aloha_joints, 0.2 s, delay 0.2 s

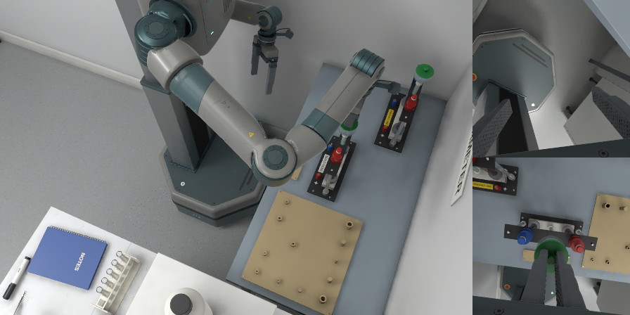R joints 78 27 -79 104 81 -98 75, 578 -89 1102, -1 0 -100, 1 -100 0, 12. L joints -34 5 -8 138 -158 98 -121, 200 117 837, 3 -39 -92, 71 -64 29, 128. Torso joints 883. Base. Camera 635 -850 2309, -24 38 -89, 91 41 -6
[-0.590, 0.084, -0.142, 2.412, -2.763, 1.704, -2.114, 1.00, 1.360, 0.466, -1.377, 1.807, 1.412, -1.710, 1.303, 0.10, 0.883, 0.000, 0.000, 0.000]

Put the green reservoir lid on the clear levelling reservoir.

[-0.590, 0.084, -0.142, 2.412, -2.763, 1.704, -2.114, 1.00, 1.352, 0.466, -1.381, 1.806, 1.404, -1.704, 1.301, 0.00, 0.884, 0.000, 0.000, 0.000]
